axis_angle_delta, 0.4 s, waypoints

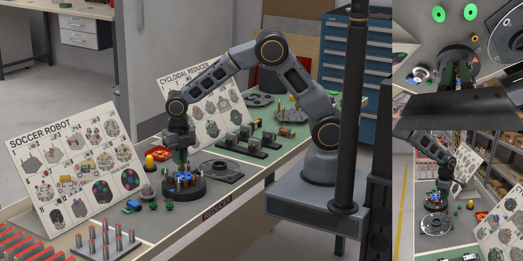R 470 222 90, -1 0 -100, -53 -85 1, 12. Base. Camera -544 1677 899, 51 -78 -37, -84 -54 -2

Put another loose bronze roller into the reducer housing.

position: 0.0 0.0 -0.5; gripper: 1.0
base: 0.0 0.0 0.0
